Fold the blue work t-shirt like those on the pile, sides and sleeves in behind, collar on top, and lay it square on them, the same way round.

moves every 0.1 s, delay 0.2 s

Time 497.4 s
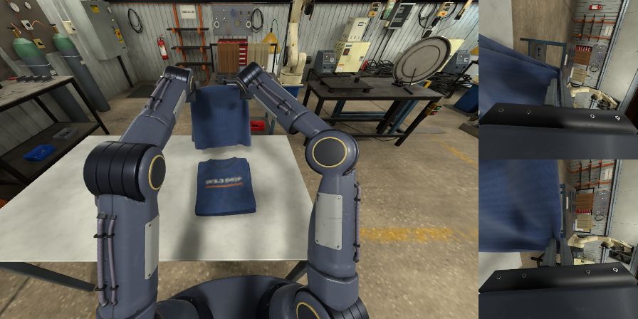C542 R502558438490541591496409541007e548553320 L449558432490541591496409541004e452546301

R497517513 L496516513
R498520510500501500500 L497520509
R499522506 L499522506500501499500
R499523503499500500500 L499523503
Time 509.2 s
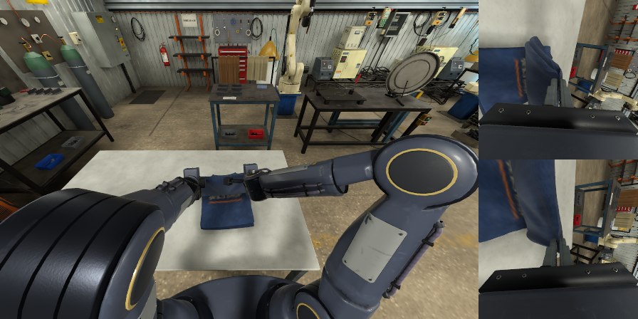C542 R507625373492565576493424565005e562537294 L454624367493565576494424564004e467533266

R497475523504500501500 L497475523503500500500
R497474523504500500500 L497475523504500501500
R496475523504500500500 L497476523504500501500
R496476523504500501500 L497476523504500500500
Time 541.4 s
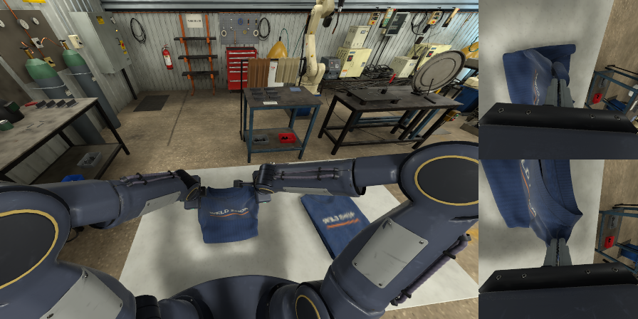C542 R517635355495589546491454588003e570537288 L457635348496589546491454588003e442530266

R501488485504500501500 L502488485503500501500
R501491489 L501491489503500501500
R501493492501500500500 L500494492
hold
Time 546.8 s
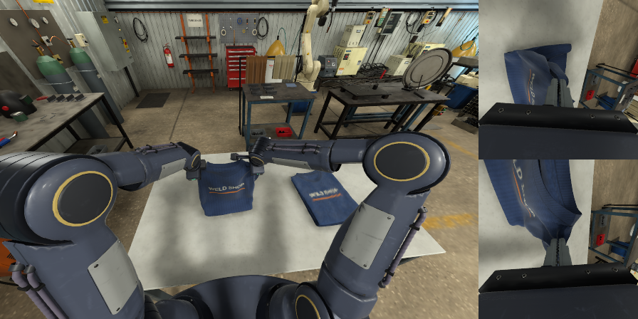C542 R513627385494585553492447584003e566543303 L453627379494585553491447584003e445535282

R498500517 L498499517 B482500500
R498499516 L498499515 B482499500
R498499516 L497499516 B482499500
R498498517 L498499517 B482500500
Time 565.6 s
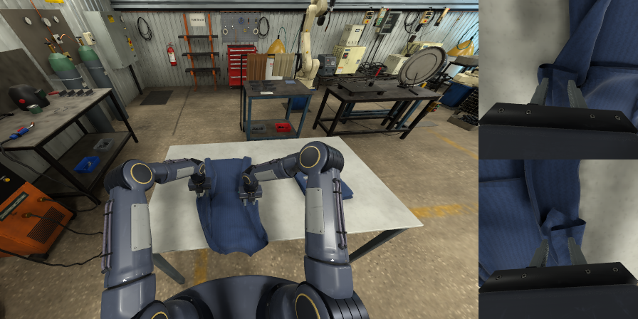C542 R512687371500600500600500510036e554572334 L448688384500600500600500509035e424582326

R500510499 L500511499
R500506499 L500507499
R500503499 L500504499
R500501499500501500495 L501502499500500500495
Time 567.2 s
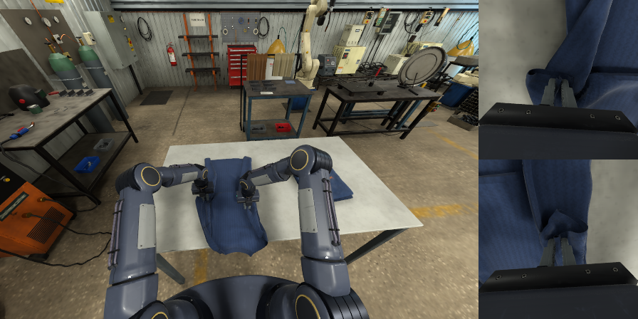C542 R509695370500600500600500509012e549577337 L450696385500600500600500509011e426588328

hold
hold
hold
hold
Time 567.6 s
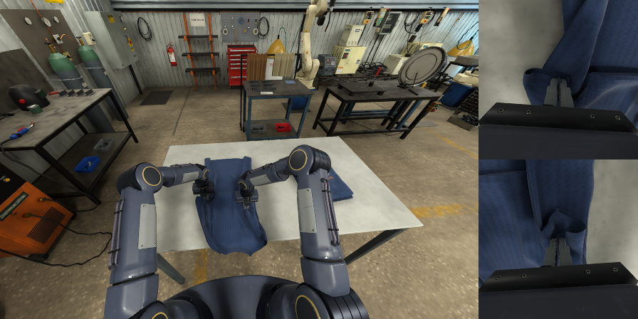C542 R508694370500600500600500509004e549577337 L451696385500600500600500509004e427588329

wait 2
R501497499 L500498499
R502494499 L499495498
R504490498 L497491497e495497498
R505487497 L495487497e493494496
R506484497 L494484496e494490495
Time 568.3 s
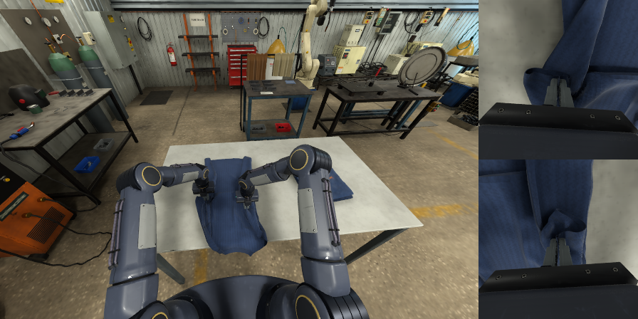C542 R509693370500600500600500509004e550575336 L451695384500600500600500509004e426586328

R506484497 L495483496e496489495
R505486497 L497485496e496492496
R503490498 L498490497
R501495499 L499495498
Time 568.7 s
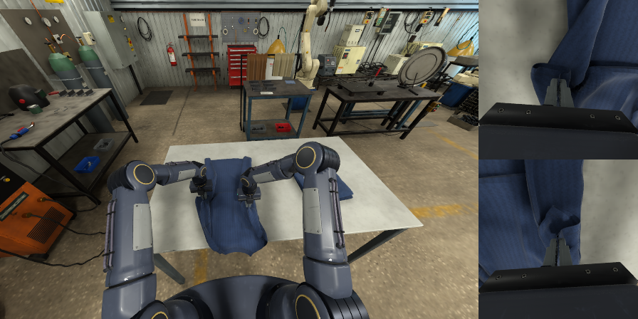C542 R511688369500600500600500509004e552572334 L449690383500600500600500509004e424583326

hold
hold
R500499499
L500499499
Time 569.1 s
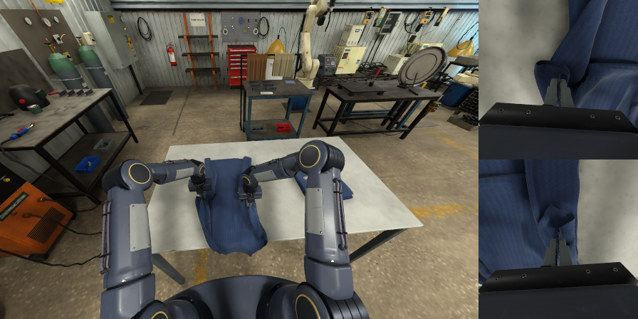C542 R512685369500600500600500509004e553570333 L448687383500600500600500509004e423581325

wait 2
R502497498 L497497497500499501500
R504494498 L494494495500497501500
R506490497500501500500 L492490492500496500500
R508487496500502500500 L489488489500494499500
R509485495500502500500 L486486487500493500500
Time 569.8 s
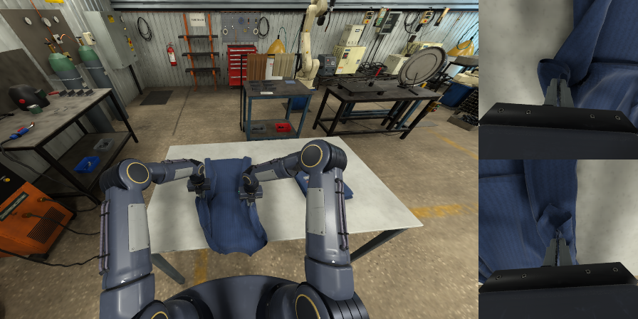C542 R513683368500600500600500509004e554568331 L446685381500600500599500513004e422578323

R511483494500502500500 L483485484500492500500
R512482494500502500500 L482486483500491500500
R513481494500503500500 L481488483500490500500
R513481493500503500500 L480492482499490500500
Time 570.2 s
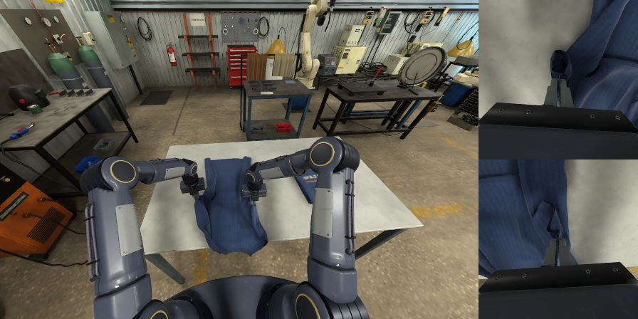C542 R517677367500600500600500506004e557564328 L440680376500600500597500523004e419573319

R514481493500503500500 L480495482499490500500
R515482493 L479497481500489500500
R515482493500502500500e514491487 L480499481500489500500
R516482492500503500500 L479499481500489500500
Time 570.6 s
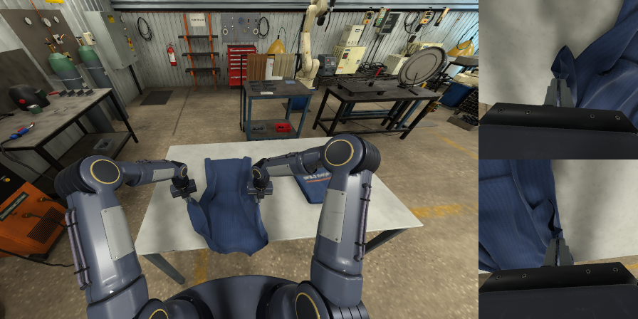C542 R523668364500600500600500502004e563557321 L431677368500600500592500539004e413565312

R516483492500503500500 L479499481500489500500
R514483492500503500500 L479499481500488500500
R513484492 L480500481500488500500
R511484492500502500500 L480501481500489500500
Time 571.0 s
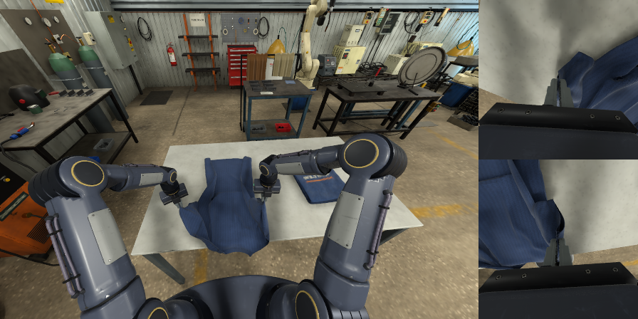C542 R529662362500600500600500498004e568553316 L423676361500600500585500552004e410562308

R510485492 L481502481500489500500
R508487493 L481506481500489500500e490499492
R507488493 L482510482500490500500
R506489493499500499500 L483514483500490500500
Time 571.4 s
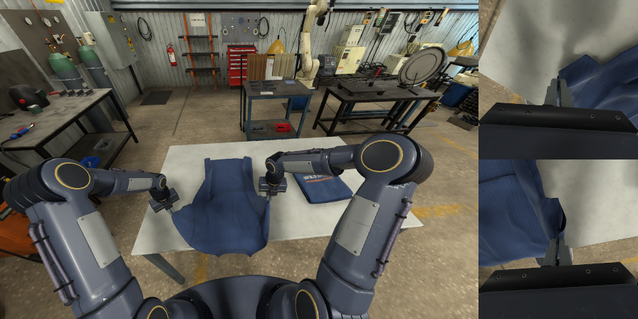C542 R534655358500600501600501495004e571548308 L413678353500600500574500567004e406559302

R505490494 L485515484500491501500
R504491495500500500500 L486515485500492501500
R503492495 L489513488500493500500
R502494496 L492509491500495500500
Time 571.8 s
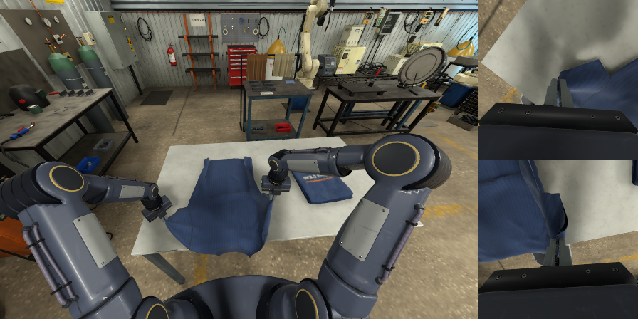C542 R536651356500600500600500495004e572546305 L407684347500600500565500576004e404561302

R501496497 L494507493500496500500
L497503496
hold
hold
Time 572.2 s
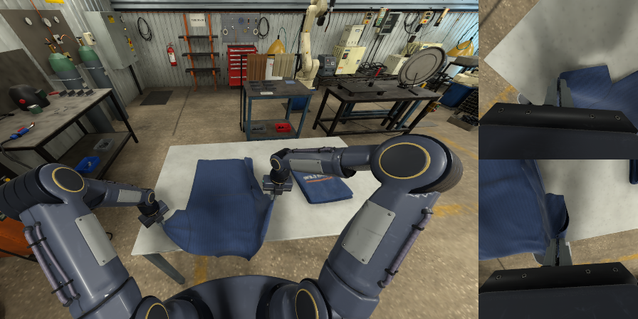C542 R536649355500600500600500496004e573545302 L404688344500600500560500580004e402563302

hold
hold
hold
L501499500
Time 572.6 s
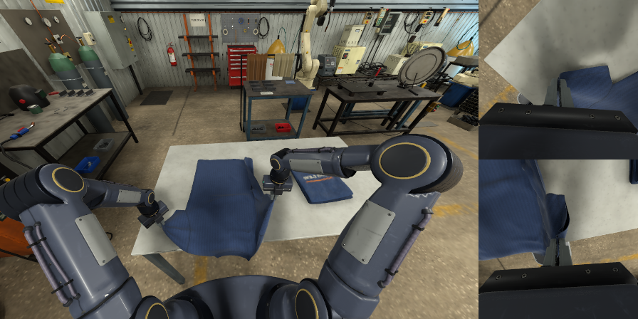C542 R536649355500600500600500496004e573545302 L404688344500600500560500580004e402563302

hold
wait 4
R497499497500498499500
R493499496500496499500
R487500494500493498500
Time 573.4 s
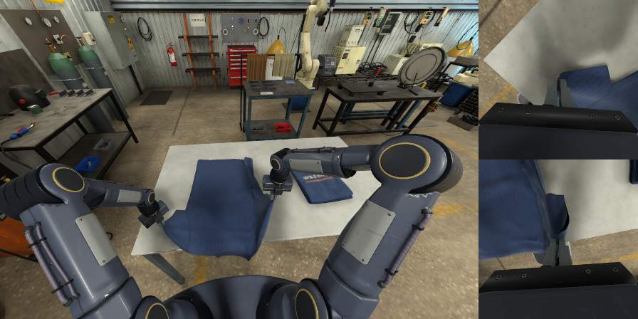C542 R536649355500600500600500496004e573545302 L404688344500600500560500580004e402563302

R483501493501491498500
R479501492501490497500
R477501491500489497500
R475502491500488497500
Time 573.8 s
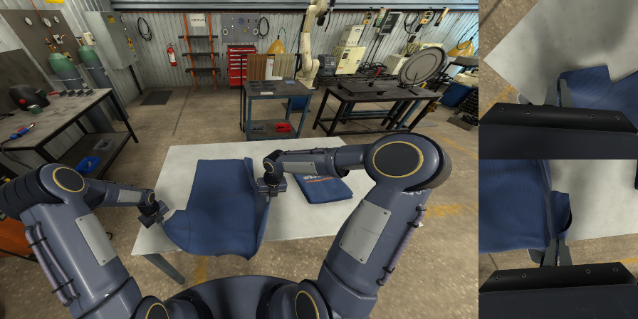C542 R529650353504600501600496509004e569545304 L404688344500600500560500580004e402563302

R475504492501489497500
R476507493501489497500
R477511494501489497500
R478513494501490497500e483509517
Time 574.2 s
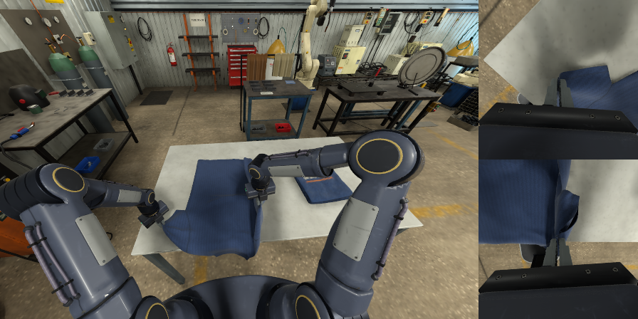C542 R518652350508600503596491525004e563546309 L404688344500600500560500580004e402563302

R479514494501491497500
R480516495502491497500
R481516495502491498500
R481517495501491498500
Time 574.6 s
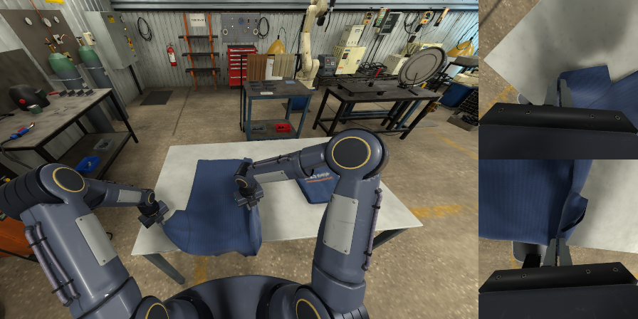C542 R510657348512599505592487537004e557549314 L404688344500600500560500580004e402563302

R480517495501491497500
R481517495502491497500
R481517495502491497500
R482517495502492498500
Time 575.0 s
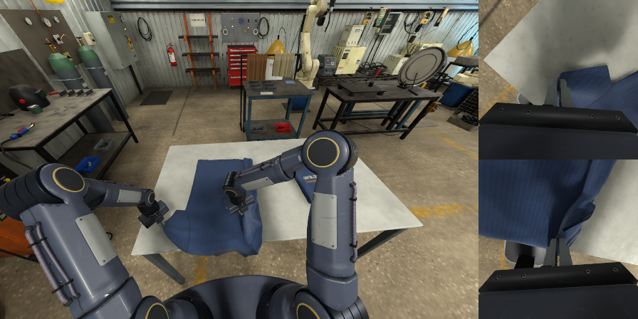C542 R500666346516598510584482550004e544554321 L404688344500600500560500580004e402563302

R481518495502492498500
R482518496503491497500
R483519496503491497500
R483519496503491497500e475516506
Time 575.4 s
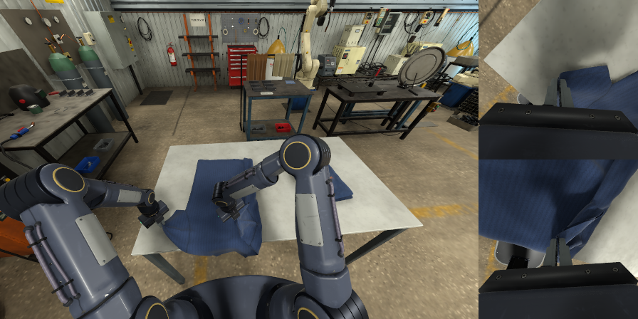C542 R492674344519597515577476560004e533559324 L404688344500600500560500580004e402563302

R483518496503492497500
R482518496503492498500
R483518497502493498500
R486518497502494498500
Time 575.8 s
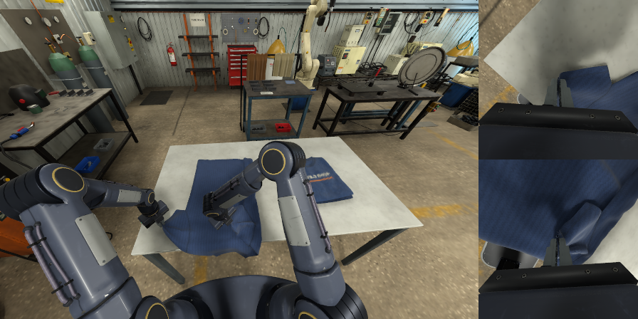C542 R486681343521596520569471567004e525564325 L404688344500600500560500580004e402562302

R488515498503495498500
R490511498502496499500
R493507498501497499500
R498504499501498500500
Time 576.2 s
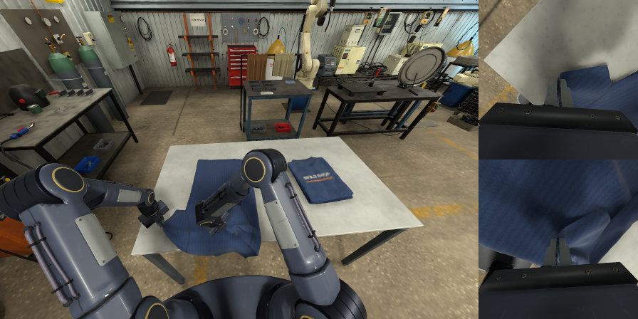C542 R479689343522594525561467572004e513571326 L404688344500600500560500580004e403562302

R500501499
hold
hold
hold
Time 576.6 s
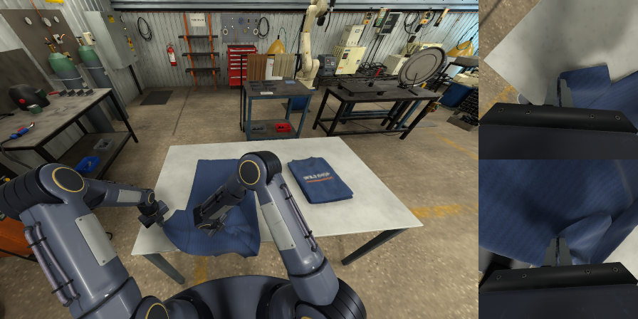C542 R478690342522594527560466573004e512571325 L404688344500600500560500580004e403562302

R497502501499500501500
R493505502
R492507503498500502500
R493507502497500503510
R496505502496500503500
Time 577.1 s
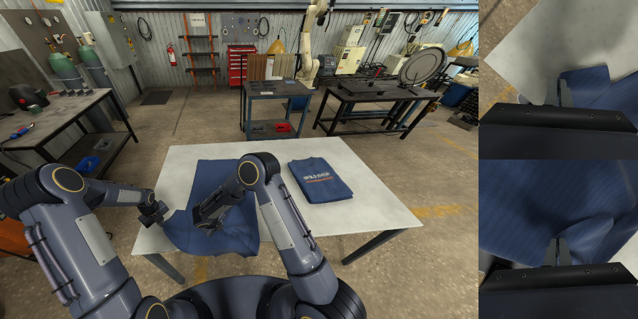C542 R475692343520595525560468573004e511574327 L404688344500600500560500580004e403562302

R498503500496500503518
R499501500496500504500
R500500499495500505500
R498500497494500505500
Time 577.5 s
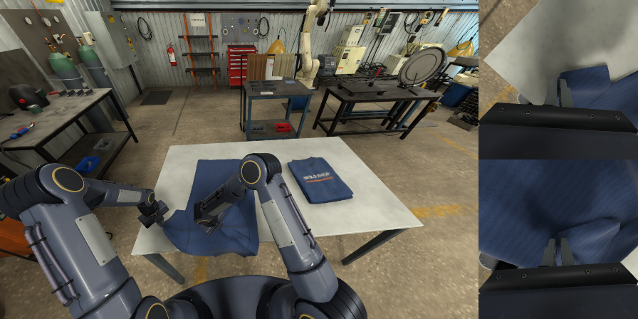C542 R474694344516597520561474575016e513576329 L404688344500600500560500580004e403562302

R494501494493500506500
R490501492493500506500
R489500491493500506500
R487499489493501506500
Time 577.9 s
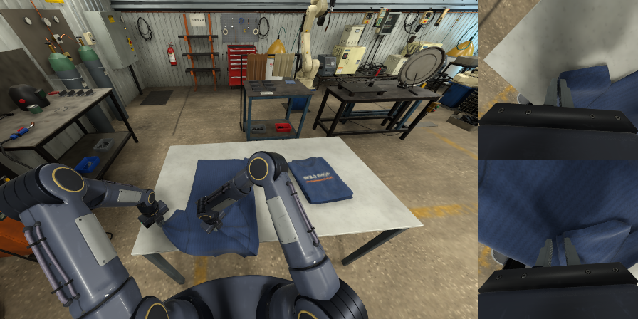C542 R471694342508599509563488576022e520578333 L404688344500600500560500580004e402562302

R486496489493502506500
R488491490495503504500
R492485492498504501500
R496478495500507500500e504489496
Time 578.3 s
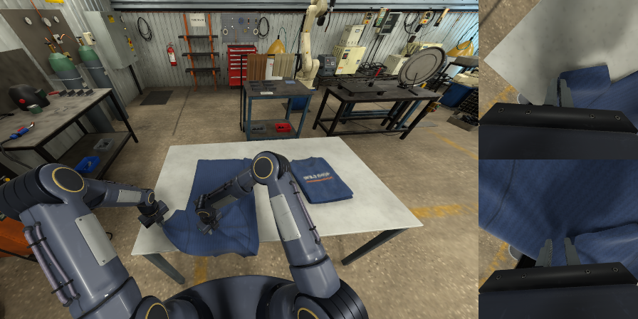C542 R465693338500600500566500575022e522580334 L404688344500600500560500580004e402562302

R501475499501508500500
R503483500500506500500
hold
R501499500
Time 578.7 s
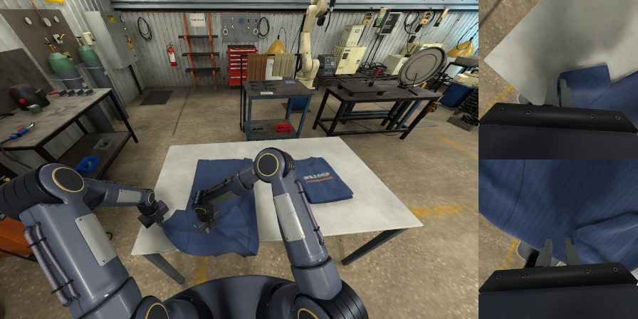C542 R464684337500600500573500569022e524575332 L404688344500600500560500580004e402562302

hold
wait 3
R502499499
hold
hold
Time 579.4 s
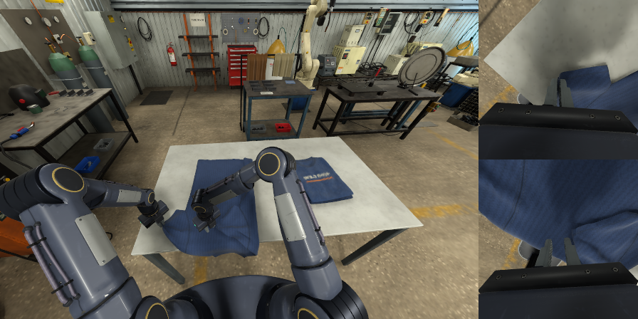C542 R464684337500600500573500569022e524575332 L404688344500600500560500580004e403562302

hold
R504496502500501500503 L503495499500501500500
R508492504500503500507 L506490499500503500500
R514487506500506501500 L511485500500505500500
R518484508500508501511 L515481499500506500500
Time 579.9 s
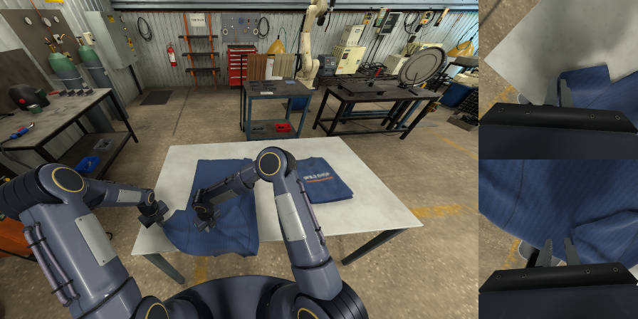C542 R465683338500600500573500568022e525574332 L404687344500600500560500580004e403562302

R523482512500509500500 L518478499500507500500
R527482514500510499503 L521475500500508500500
R529483514500510500500 L522476500500509500500
R530485515500509500500 L523477499500510500500
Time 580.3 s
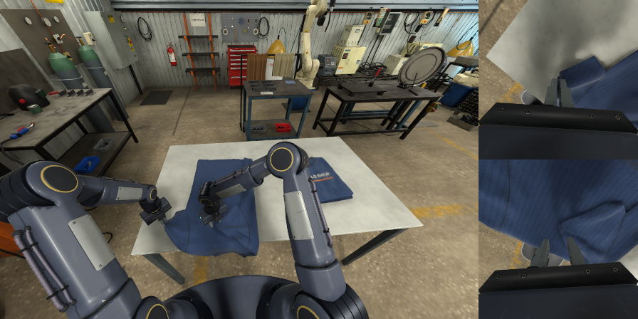C542 R472677342500600500580500560033e533569331 L410680344500600500567500574004e405557298

R531487515500509500500 L523477500500511500500
R532488514500509500500e527493496 L523478500500512500500
R533489515500509500500e527494496 L523479500500512500500
R533490515500508500500e525494495 L523480500500512500500
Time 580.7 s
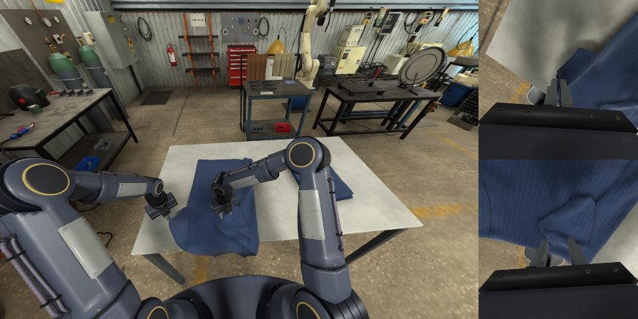C542 R486670349500600500589500546036e546563328 L420669344500600500579500562004e410550293

R532492514500508500500e522495494 L523481500500512500500
R532493513500508500500e521496494 L523483500499511500500
R533493514501507499500e521496494 L524485500499512501500
R534494515501507499500e520497493 L524486501500513501500
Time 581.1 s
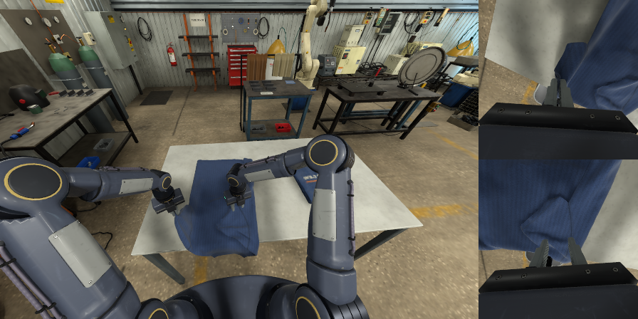C542 R500667356499600500594501535036e557560326 L430661344500600500588500547004e412547291

R533495515501506500500 L524487500500513501500
R533495514501505500500 L523487500499513502500
R534495514501505500500 L524488501499513502500
R533496515502506500500 L524490501500513502500
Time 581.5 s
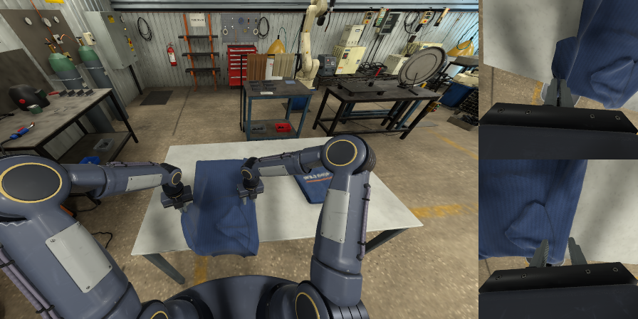C542 R514664362500600501597500526036e565559322 L440655345498600500596502529004e416545291

R533497516502506500500 L526491501500514502500
R532498515501505501500 L527494500500514503500e509503511
R532499516501505500500 L529499501500515504500
R530499517502504500500 L530505501500515504500
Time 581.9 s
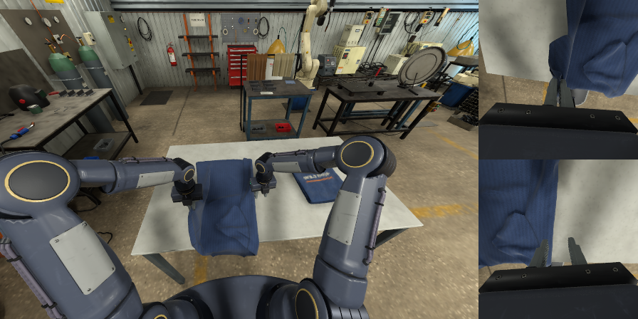C542 R526663368500600503598500519036e570558320 L449651346495600500599505512004e419545292

R528499517502503500500 L530512501500515504500
R527499517502502500500 L529517501501514504500
R523499516502502500500 L528520501501514504500
R520499515e510509503 L527522500501514504500
